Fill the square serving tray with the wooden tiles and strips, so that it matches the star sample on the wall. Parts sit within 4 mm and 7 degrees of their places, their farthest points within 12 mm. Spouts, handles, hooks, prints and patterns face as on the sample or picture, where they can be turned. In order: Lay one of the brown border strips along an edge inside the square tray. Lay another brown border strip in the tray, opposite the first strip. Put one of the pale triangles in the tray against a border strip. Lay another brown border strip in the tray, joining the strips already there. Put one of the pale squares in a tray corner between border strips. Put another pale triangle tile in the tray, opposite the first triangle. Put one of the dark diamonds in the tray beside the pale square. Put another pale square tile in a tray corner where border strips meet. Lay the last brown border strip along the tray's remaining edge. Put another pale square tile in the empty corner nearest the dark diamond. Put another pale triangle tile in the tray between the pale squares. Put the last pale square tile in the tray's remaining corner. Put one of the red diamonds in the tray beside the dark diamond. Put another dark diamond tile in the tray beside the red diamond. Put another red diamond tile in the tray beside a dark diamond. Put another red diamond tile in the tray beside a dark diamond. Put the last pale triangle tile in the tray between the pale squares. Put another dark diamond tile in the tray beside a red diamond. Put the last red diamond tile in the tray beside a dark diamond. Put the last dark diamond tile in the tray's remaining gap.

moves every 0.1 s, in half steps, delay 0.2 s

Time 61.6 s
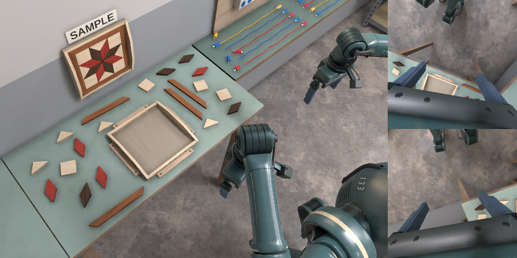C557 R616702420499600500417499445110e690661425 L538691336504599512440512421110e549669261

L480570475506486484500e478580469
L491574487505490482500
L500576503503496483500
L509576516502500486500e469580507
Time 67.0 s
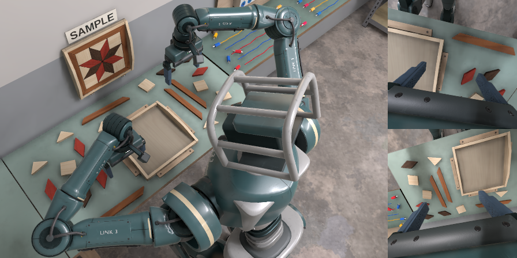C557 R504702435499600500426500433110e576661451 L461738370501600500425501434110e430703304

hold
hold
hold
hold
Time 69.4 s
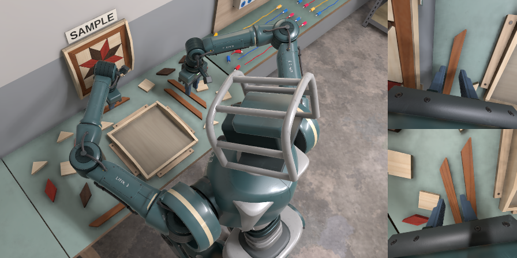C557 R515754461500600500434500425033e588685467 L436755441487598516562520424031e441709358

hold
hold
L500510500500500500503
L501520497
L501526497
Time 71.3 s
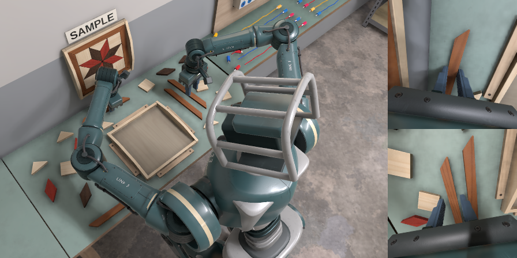C557 R515754461500600500434500424033e588685467 L436760441487598516562521424021e441712358

L503464496500504500500
L509458487499512498500
L517460471497522499500
L526470458496536500500
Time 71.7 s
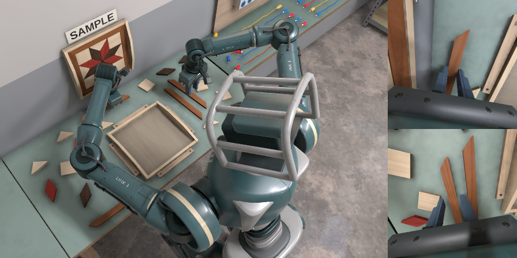C557 R515754461500600500434500424033e588685467 L436754440488598516559520422021e440709357

L535482444493548499500
L542492432493558499500e474492444
L547498425493564499500
L550500421493566499500
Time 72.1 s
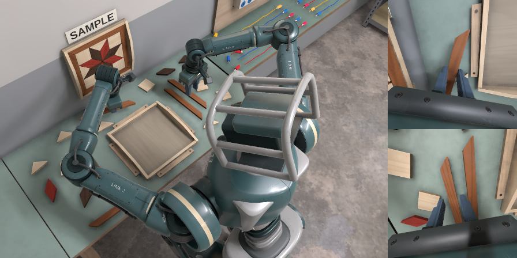C557 R515754461500600500434500424033e588685467 L443750429493598516531518407021e436707347

L550500421494566496500
L548502422496566497500
L548502422498568496500
L551500423498568496500
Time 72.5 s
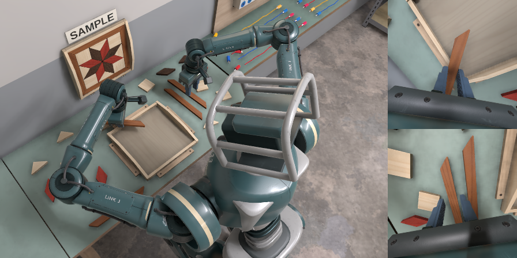C557 R515754461500600500434500424033e589685467 L453750413501599515485515402021e431708335

L548500427498564496500
L541500435501556497500
L533502445501546497500
L528504457501538497500
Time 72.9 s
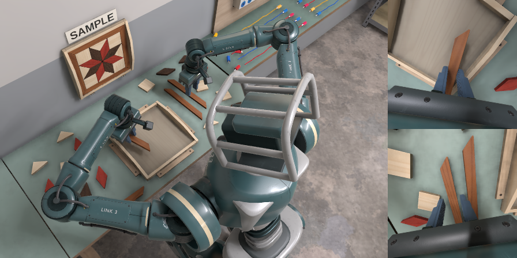C557 R515754461500600500434500424033e589685467 L464750397509599513441516421021e429709324

L520510470501526497500
L512516480502516499500
L506516490500508500500
hold
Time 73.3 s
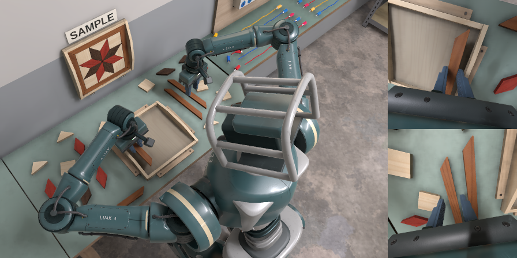C557 R515754461500600500434500424033e588685467 L467752391512599512429517432021e429711319

hold
hold
R500512500 L500510500
R502524499500502500500 L500520500499500503500
R502528499 L498528501497502504500
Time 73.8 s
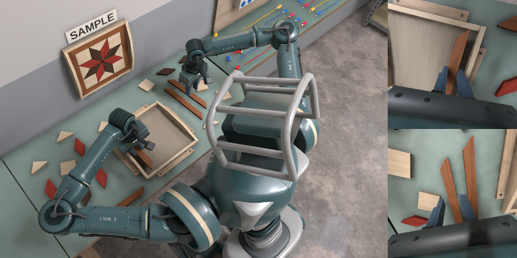C557 R515755461500600500434500424033e588686467 L468753391512599511428517433021e429712318

R502524499 L501526502
R500516500 L500520500
R500510500 L500512500
R500506500 L500506500
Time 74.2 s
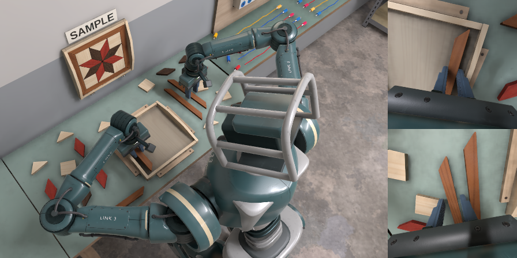C557 R515760461500600500434500425033e588688468 L468758391511599510427515433021e429714319

hold
hold
hold
R500500500500500500480 L500500500500500500510
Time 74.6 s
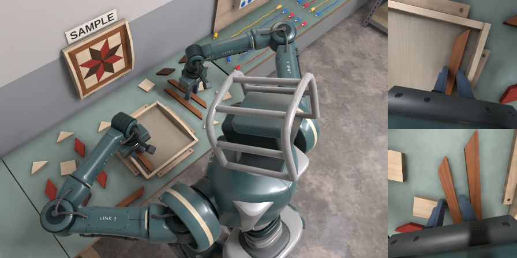C557 R515761461500600500434500425033e588688468 L468759391511599510427515433021e429714319

L500500500500500500506
hold
hold
hold
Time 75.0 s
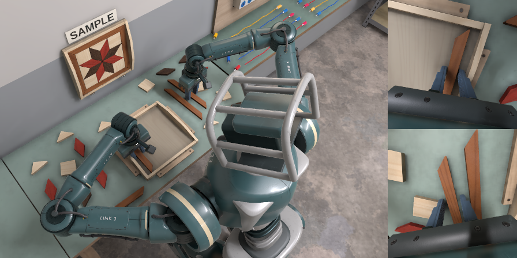C557 R515761461500600500434500425032e588688468 L468759391511599510427515433027e429714319

hold
hold
hold
R500492500500500500492 L500496500495498507500
R500478500e502496499 L498490501484498517500e503476546
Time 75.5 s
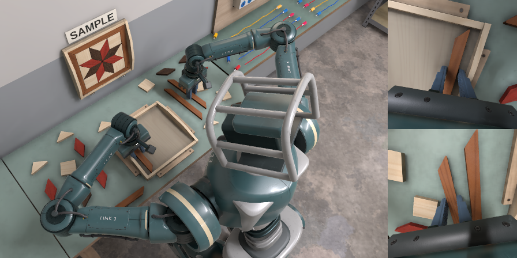C557 R515761461500600500434500425020e588688468 L468759391511599510427515433027e429714319

R500464500501504502500e504480494 L499484507481500521500
R498458496501510502500 L503486519
R494458492500520500500 L511492530
R491468487499532498500 L519498542
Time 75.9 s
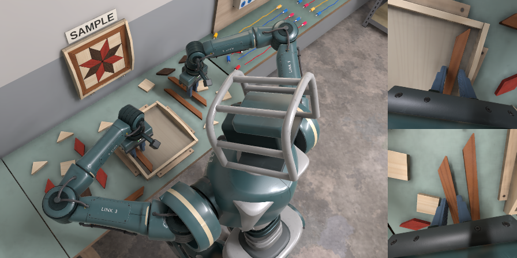C557 R515754460499600500431500427020e589685467 L468757393500600501426500432027e430710329

R487480484500542500500 L521506541
R487490482500552500500 L514514529
R485496479500556500500e480482492 L505516513
R485500479500558500500e479482490 L499514503
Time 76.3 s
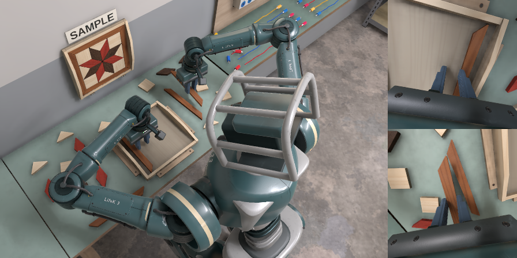C557 R513750457500600500414500450020e586682465 L471758400500600500426500432027e432711337

R484502477500560500500e479482490 L493510495
R487502478500560500500 L487506487
R486500476500558500500 L484502486
R486500476500558500500 L484500486
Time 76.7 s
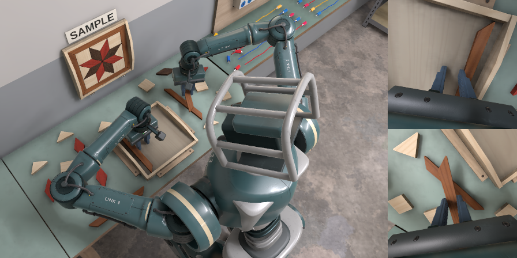C557 R509750452500600500400500495020e582678463 L470760399500600501426500432027e432712336

R485500479500560500500 L488500490
R485500479501560502500 L492500493
R485500479501560502500e478480484 L496500496
R487500478500558500500e478478482
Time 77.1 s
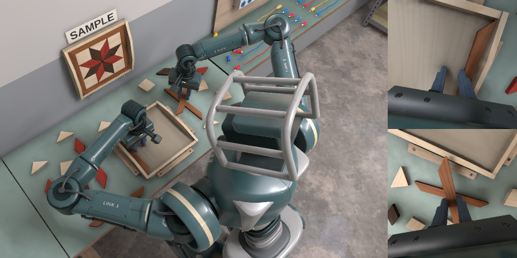C557 R507750448500600500405500532020e578676461 L467760397500600501427501432027e431712332

R485500479500558500500e476480483 L499492498
R485500479500558500500 L500478500
R484500477500560500500 L496464502500496500500
R487500478500560500500 L489458505500488500500
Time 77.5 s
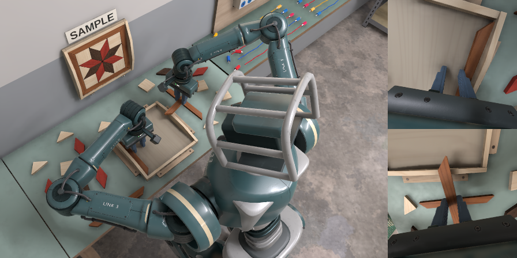C557 R503750443500600501430499572020e573671458 L467757397500600501427501432027e431711332

R487500478500560500500 L482462513500476500520
R485500479500558500500 L472474521498464501500
R485500479500558500500e477478476 L463486528500452500500
R485500479500558500500 L454494532500442500500
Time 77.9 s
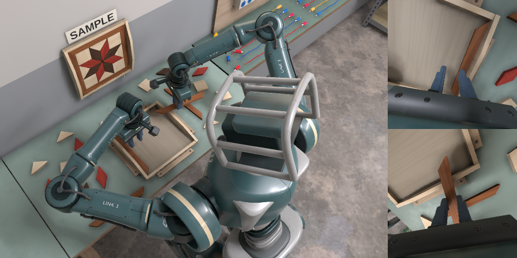C557 R500750439500600500462500592020e568669455 L464751400500600500438500421037e431708333

R486498476500560500500 L448500535500436500500
R486500476500560500500 L449502537500434500500
R485500479501558502500 L449500537500434500500
R485500479501558502500 L448500535500434500500
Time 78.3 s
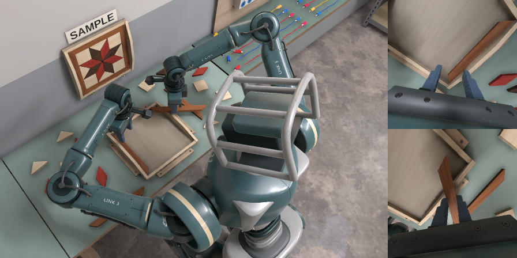C557 R497750434500600500503500600020e564664449 L454750407501600500478500402047e432707336

R485500479500560500500 L448500535501434502500
R485500479500560500500e476480465 L449500537501434502500
R487500479500556500500 L451500536501438502500
R488500481500550500500 L455500531500446500500
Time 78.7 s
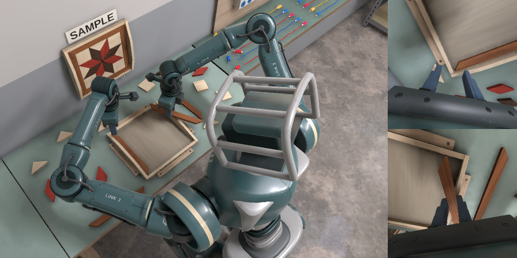C557 R494750430499600501545500590020e559661444 L443750414500600500526500403047e433707341

R490504485500542500500 L463504525500454500500e508492521
R492508488500532500500 L471514519501464502500
R496512491500522500500 L480520514501474502500
R497516495500514500500e488506499 L488522508500484500500
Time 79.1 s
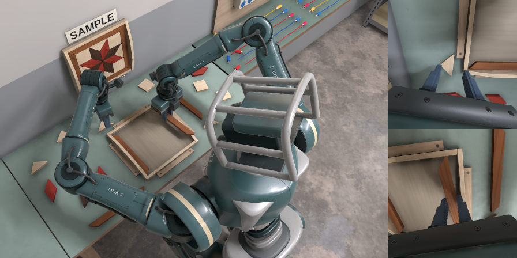C557 R492751426499600501571500570020e556659439 L434752420500600500559500419047e435706345

R498516496500508500500e491510504 L494516505500492500500
Re496508504
hold
hold
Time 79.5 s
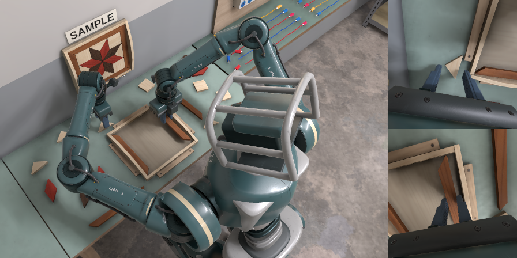C557 R491753425500600501575500567020e554660439 L433754421500600500563500423047e435707346

R500500500 L500500500
R499504498 L500506500
R497512499 L500516500
R497520499 L502524499500502500500
R497526499e490514507 L500524500
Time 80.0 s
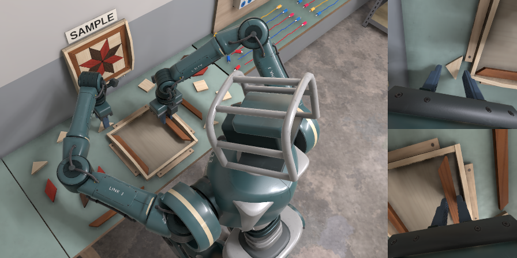C557 R491755425499600501575500567020e553660439 L433756421500600500563500422047e435708346

R499522498e493516513 L501518502
R500516500e496516515 L501514502
R500508500501500502500e501510511
R500504500 L500504500
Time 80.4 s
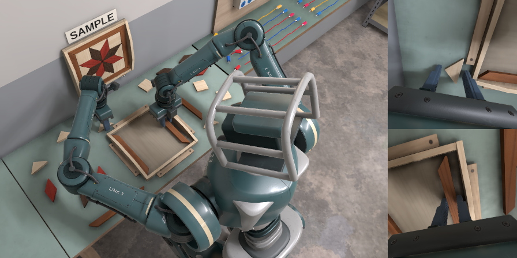C557 R491759425499600501575500567020e552663441 L433760421500600500562500422047e435710346

hold
hold
R500500500500500500510 L500500500500500500480
R500500500500500500506
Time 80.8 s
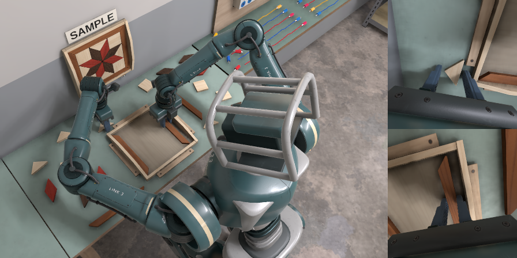C557 R491759425499600501575500567020e552664441 L433760421500600500562500422046e435710346

hold
hold
hold
L500500500500500500492
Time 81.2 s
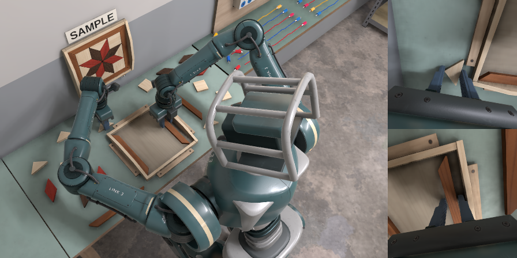C557 R491759425499600501575500567026e552664441 L433760421500600500562500422033e435710346

R500496500
R500488500
R499482494
R497484481
R491490469499498498500
R481498458
